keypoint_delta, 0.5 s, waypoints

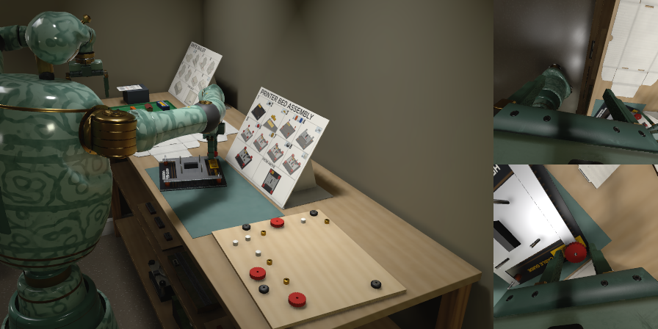R -119 676 1609, 0 100 0, 12 0 99, 48. L -561 481 1671, 0 100 0, 94 0 34, 110. Base. Camera 720, 0 41 91, 100 -1 0

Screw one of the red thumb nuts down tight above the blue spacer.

R498501500567500531435500469 L500500500 B500500500
